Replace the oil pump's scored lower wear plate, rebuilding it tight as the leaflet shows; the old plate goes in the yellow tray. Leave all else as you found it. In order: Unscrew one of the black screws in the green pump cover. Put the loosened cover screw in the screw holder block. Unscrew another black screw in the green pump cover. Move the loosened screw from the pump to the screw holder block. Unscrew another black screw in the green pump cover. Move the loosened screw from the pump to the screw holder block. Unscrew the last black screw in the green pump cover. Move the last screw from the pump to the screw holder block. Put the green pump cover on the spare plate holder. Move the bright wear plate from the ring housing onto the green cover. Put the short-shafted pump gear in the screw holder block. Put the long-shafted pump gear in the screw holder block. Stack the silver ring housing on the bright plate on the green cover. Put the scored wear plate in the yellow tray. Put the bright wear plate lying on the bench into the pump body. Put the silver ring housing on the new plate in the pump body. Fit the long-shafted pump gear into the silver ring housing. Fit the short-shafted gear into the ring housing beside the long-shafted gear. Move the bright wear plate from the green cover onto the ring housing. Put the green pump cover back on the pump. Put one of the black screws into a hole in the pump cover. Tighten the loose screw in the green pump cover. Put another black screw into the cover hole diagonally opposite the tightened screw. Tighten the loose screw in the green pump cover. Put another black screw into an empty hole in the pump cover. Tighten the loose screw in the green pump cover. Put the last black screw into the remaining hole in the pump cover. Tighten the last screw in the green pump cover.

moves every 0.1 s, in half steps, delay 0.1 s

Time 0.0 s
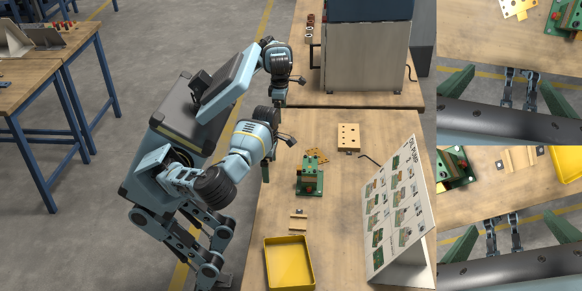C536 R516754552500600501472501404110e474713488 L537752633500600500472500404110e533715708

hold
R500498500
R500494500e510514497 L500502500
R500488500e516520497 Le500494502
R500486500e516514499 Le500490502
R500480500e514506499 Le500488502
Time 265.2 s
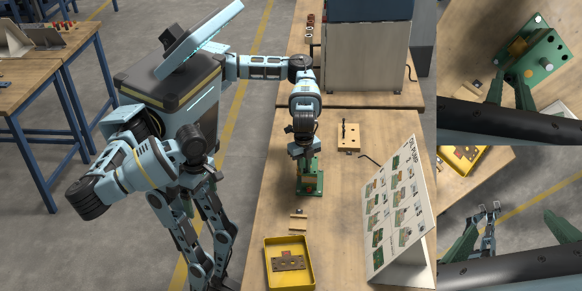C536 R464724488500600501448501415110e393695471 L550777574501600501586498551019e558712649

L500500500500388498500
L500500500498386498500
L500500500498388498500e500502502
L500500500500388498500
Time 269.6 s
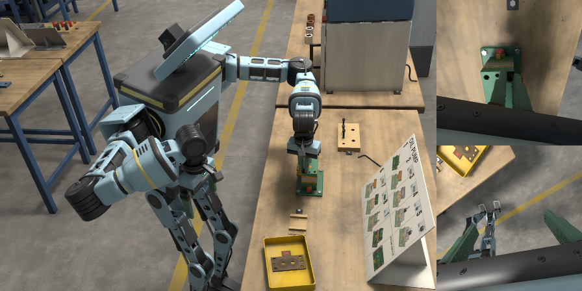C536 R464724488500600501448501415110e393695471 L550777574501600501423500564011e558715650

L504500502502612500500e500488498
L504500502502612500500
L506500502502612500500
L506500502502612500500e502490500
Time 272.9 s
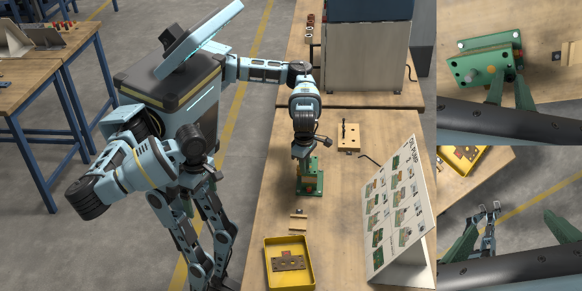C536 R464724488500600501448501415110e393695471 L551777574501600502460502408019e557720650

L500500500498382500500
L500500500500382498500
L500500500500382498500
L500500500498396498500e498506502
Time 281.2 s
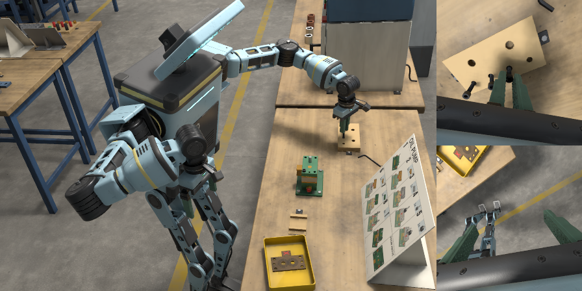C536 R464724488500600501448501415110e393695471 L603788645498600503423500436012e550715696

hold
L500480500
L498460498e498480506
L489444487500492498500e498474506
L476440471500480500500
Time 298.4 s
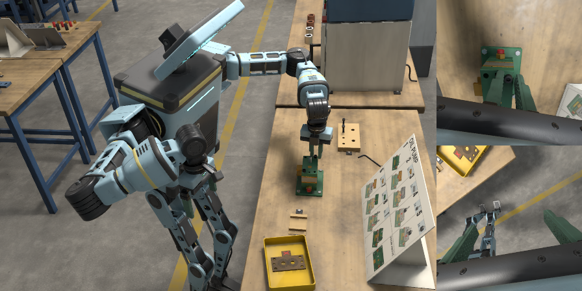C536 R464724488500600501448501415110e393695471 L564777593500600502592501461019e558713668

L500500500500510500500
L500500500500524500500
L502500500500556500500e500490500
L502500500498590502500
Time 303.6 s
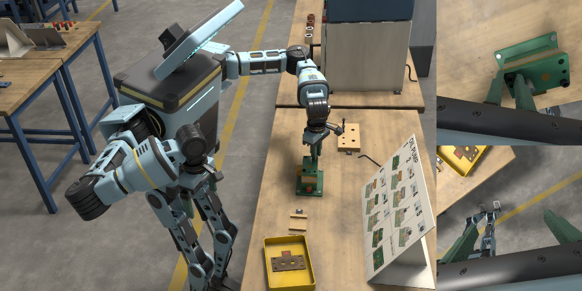C536 R464724488500600501448501415110e393695471 L564777593500600502447502415019e559711667

L502500500500388498500
L500500500500388498500e500504500
L500500500500388498500
L500500500500392498500
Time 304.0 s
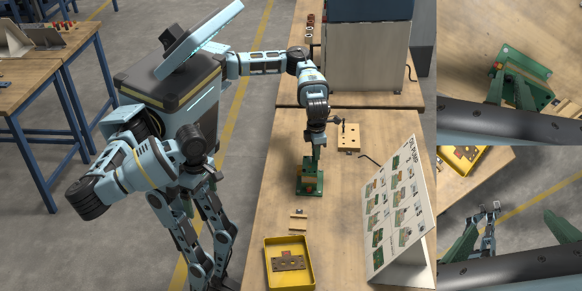C536 R464724488500600501448501415110e393695471 L564777593501600502528502404019e559712668

L500500500500430500500
L500500500500474500500
hold
hold
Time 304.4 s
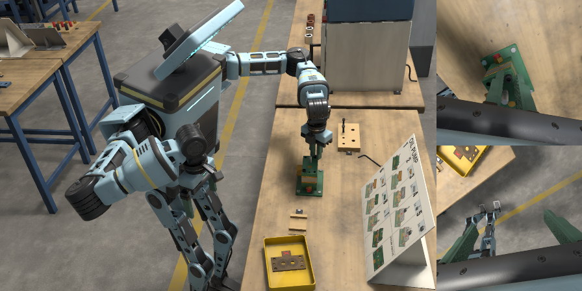C536 R464724488500600501448501415110e393695471 L564777593500600502565501424019e558713668

L500500500500512500481e500492500
L500500500500530500500
L500500500500564502500
L500500500500596502500
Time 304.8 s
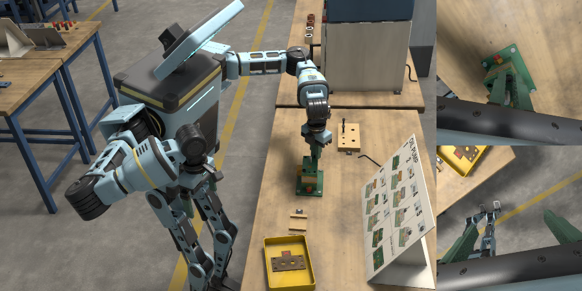C536 R464724488500600501448501415110e393695471 L564777593500600502557501418013e558712668

L500500500500608502500e502494500
L500500500500612502500
L500500500500612502500
L500500500500612502500e500492500
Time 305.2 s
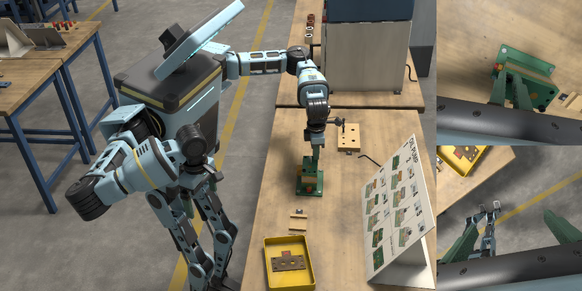C536 R464725488500600501448501415110e393696471 L564777593501600502483502401012e559711667

L500500502500612502500
L500500502500612502500
L500500502500612502500e500496500
L500500502500612502500
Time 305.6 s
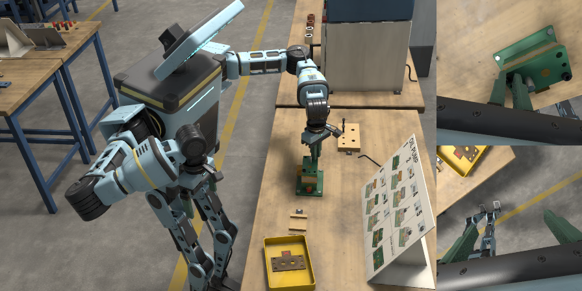C536 R464724487500600501448501415110e393695471 L564777592501600501410501457012e559710667

L502500504502614502500
L502500504502614502500e500494498
L502500504500612502500
L502500504500612502500
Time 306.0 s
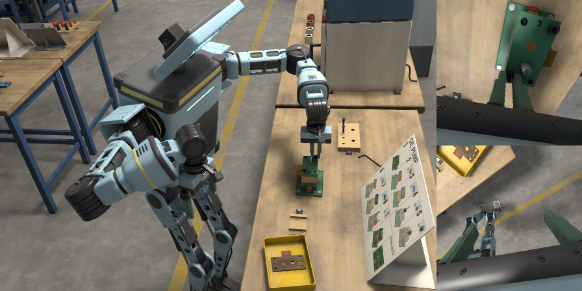C536 R464724487500600501448501415110e393695471 L564777592500600501405500531012e559710667

L504500502500612500500e502494498
L504500502502612500500
L504500502500612500500
L504500502500612502500e500494500
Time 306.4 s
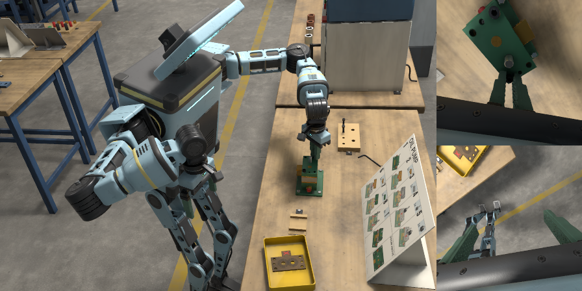C536 R464724488500600501448501415110e393696471 L564778593500600502471498596012e559709667

L504500502500612502500
L504500502500612500500
L504500500500612500500e500496500
L504500500500612500500
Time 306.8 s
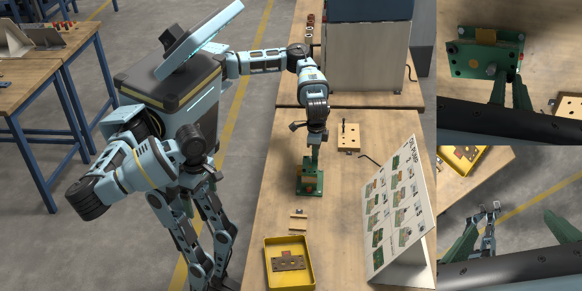C536 R464724488500600501448501415110e393695471 L564778593500600502553498585012e559708667

L504500500500606502500
L504500500500568502500e500496500
L504500500498526500500
hold
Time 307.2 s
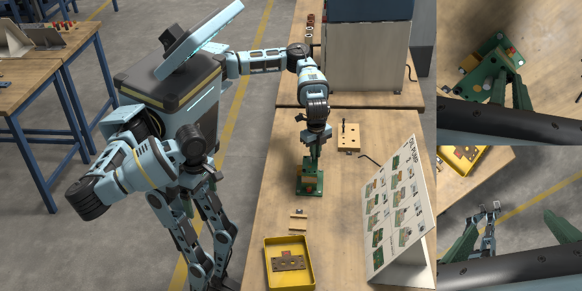C536 R464724488500600501448501415110e393695471 L564778593500600502592499540012e559708667

hold
L504500500500486498510
L504500500500470498507
L502502500500436500500
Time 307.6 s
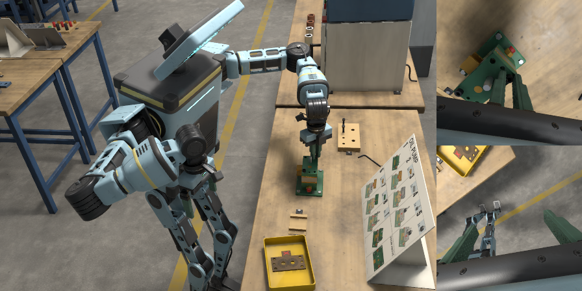C536 R464724488500600501448501415110e393695471 L564778593500600502591499540019e559708667

L500500500500404498500e500500498
L498500498500390498500
L498498498500388498500
L500500500500388498500e500500498
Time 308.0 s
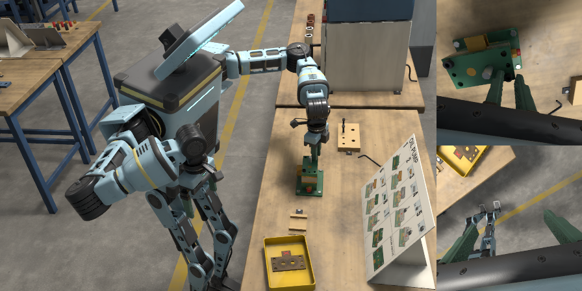C536 R464724488500600501448501415110e393695471 L564778593500600501540499592019e559709667

L500500500500388498500
L500500500500388498500
L500502500500386500500
L500502500500386498500e500500500
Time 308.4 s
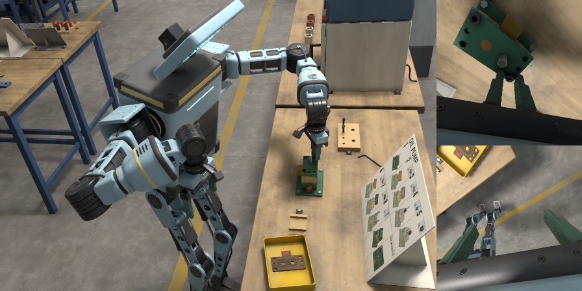C536 R464724488500600501448501415110e393695471 L564778593501600502467499594019e559709667

L500500500502388498500
L500498500500388498500
L500500500500388498500e500502502
L500500500500388498500
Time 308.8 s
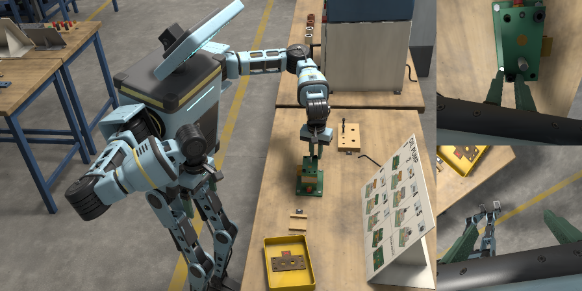C536 R464724488500600501448501415110e393695471 L564778593501600502404500527019e559710667

L500500500500388498500
L500500500500388498500e500502500
L500500500500388498500
L500500500500388498500
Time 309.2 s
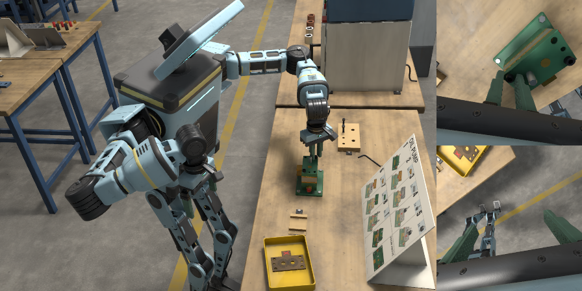C536 R464724488500600501448501415110e393695471 L564778593501600502411501454019e559710667

L500500500500388498500e500502502
L500500500500388498500
L500500500500388498500
L500500500500386498500e500502502
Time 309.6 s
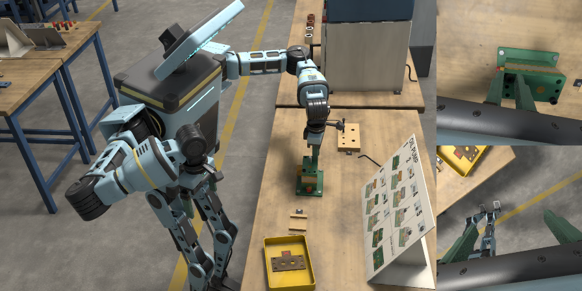C536 R464724488500600501448501415110e393695471 L564778593501600502476502403019e559711667

L500500500500386498500
L500500500500388498500
L500500500500388498500e498504502
L500500500498390498500
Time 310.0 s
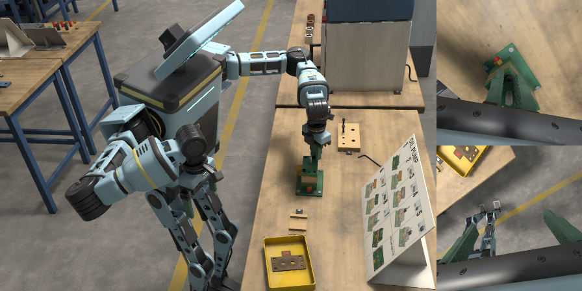C536 R464724488500600501448501415110e393696471 L564778593500600502558502418019e559712667

L500500500500426498500
L500502500500472500500
hold
L500500500500500500500
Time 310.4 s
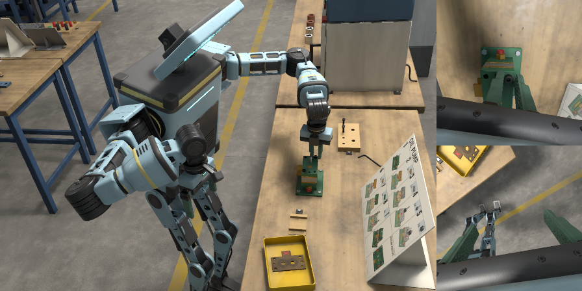C536 R464724488500600501448501415110e393695471 L564778593500600502592501460019e558713668

hold
L500500500500500500481
hold
hold
hold
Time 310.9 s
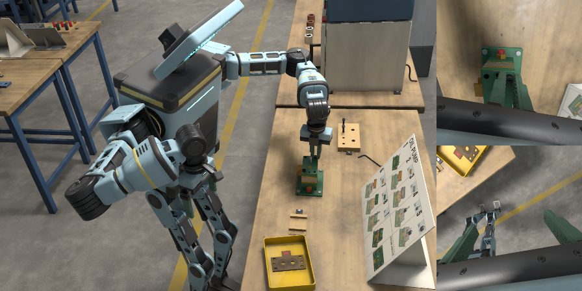C536 R464724488500600501448501415110e393695471 L564778593500600502592501460013e558713668

L502500500500504500500
L502500500500540500500
L502500500500584500500e502492500
L502500500500608502500
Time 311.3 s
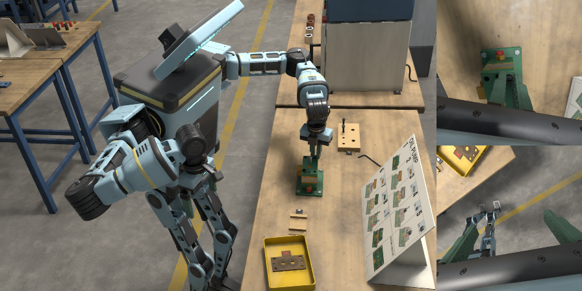C536 R464724488500600501448501415110e393695471 L564778593500600502575501434012e558713668

L502500500500612502500
L502500500500612502500e500492500
L500500500500614502500
L500500500500614502500
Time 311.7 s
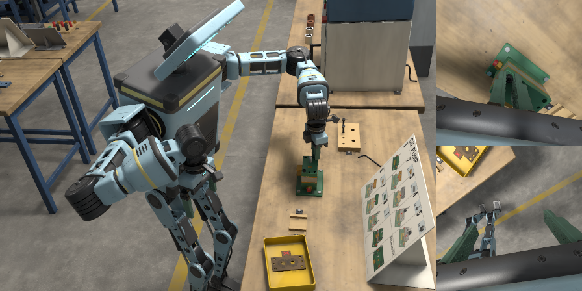C536 R464724488500600501448501415110e393695471 L564778593501600502510502400012e559712668

L500500500500614502500e500494500
L500500500500614502500
L500500502500614502500
L502500502500612502500e500494498
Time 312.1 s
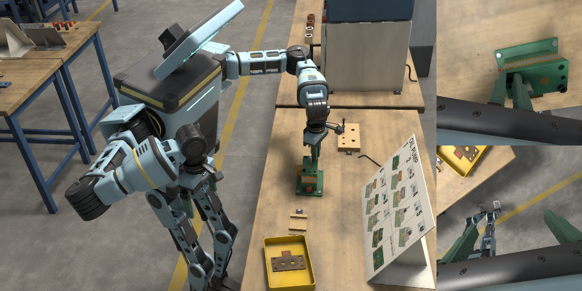C536 R464724488500600501448501415110e393695471 L564778593501600501423501436012e559711668

L502500502502612502500
L502500502502614502500
L502500502500614502500e502494500
L502500502500614502500
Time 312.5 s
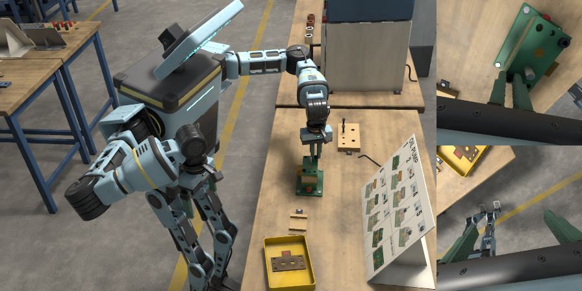C536 R464724488500600501448501415110e393695471 L564778593500600502400500506012e559710667

L502500502500614502500
L502500502500614502500e500494500
L504500502500612500500
L504500502500612500500
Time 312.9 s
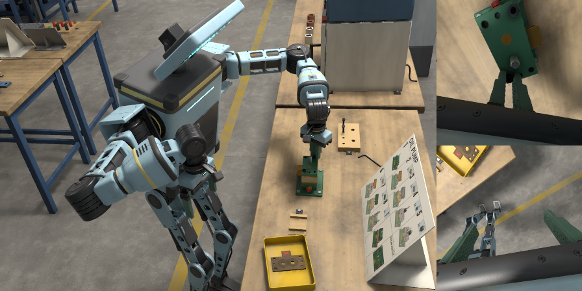C536 R464724488500600501448501415110e393695471 L564778593500600501449499586012e559709667

L504500502500614500500e500494498
L504500502500614502500
L502500500500610502500
L500500500502576500500
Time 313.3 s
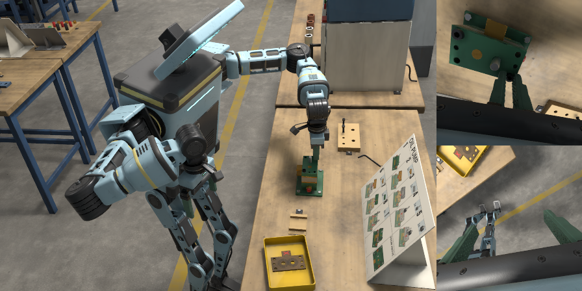C536 R464724488500600501448501415110e393695471 L565778593500600501521499598012e559708667

L498500502502532500500
hold
hold
L498500502500500500511
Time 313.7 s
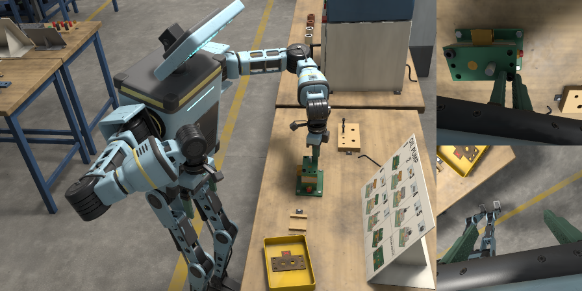C536 R464724488500600501448501415110e393695471 L565778592501600502543498590012e559709667

L498496502
L498480502
L502462504500498500500e500476506
L513454517500490500500
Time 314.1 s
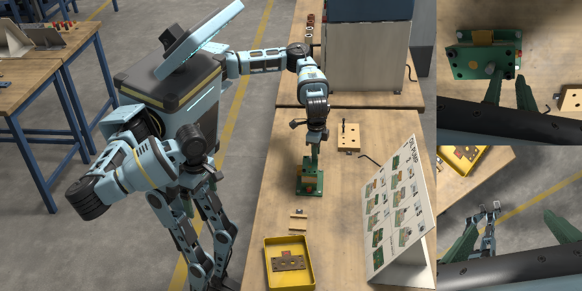C536 R464724488500600501448501415110e393695471 L564775593501600502544498590023e559708667

L524456537500478500500
L535478552500450500500
L542502564500424500500
L544512565500412500500e487504555
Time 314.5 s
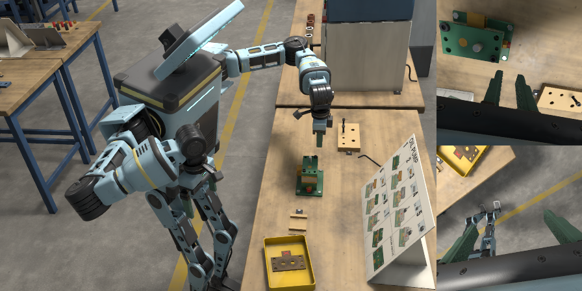C536 R464724488500600501448501415110e393695471 L571769604500600502508498600023e557705678

L544512563500408498500e487500551
L542512562500408498500e487502547
L542516562500408500500e487508543
L544512561498408500500e484506541
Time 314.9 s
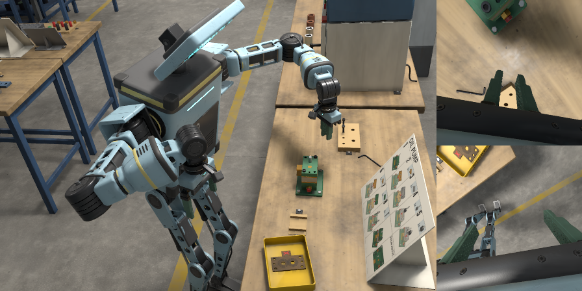C536 R464725488500600501448501415110e393696471 L580771616500600501449499586023e555705686

L544514563500408498500e484506539
L542514564500408498500e484506537
L542514562500406500500e486504531
L542512562500406500500
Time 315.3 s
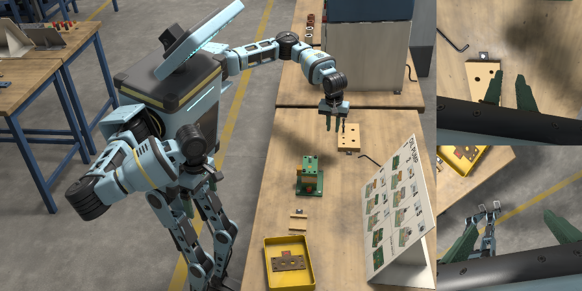C536 R464724488500600501448501415110e393695471 L589774630500600501405500533023e551706695

L542514562500408500500
L544514561500408500500
L544514563500410500500
L542518562500422500500
